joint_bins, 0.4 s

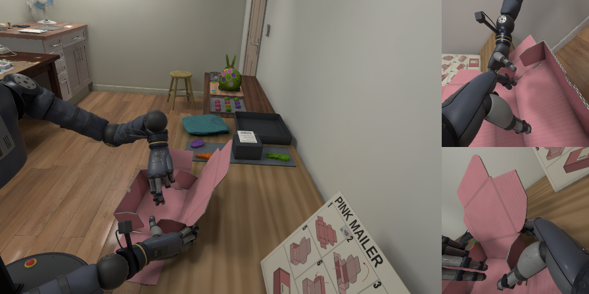R joints 41 45 -57 92 113 -12 28, 609 -86 840, 7 98 -21, 100 -8 -4, 96, tips 15 -15 122, 21 109 122, 4 110 124, -12 110 120, -27 102 103. L joints 52 17 -38 93 65 -88 -41, 557 27 861, 20 0 -98, -4 100 0, 85, tips 15 2 125, 23 -99 126, 6 -97 125, -10 -40 66, -21 -39 59. Torso joints 581. Base. Camera 670 -665 1428, 8 86 -50, 100 -4 8

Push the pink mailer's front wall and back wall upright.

128 127 129 126 128 127 127 255 128 128 128 128 128 128 128 128 128 128 128 128 128 128 128 137 116 119 87 143 132 64 205 128 125 128 128 131 128 128 131 128 128 128 128 128 128 127 128 128 128 128
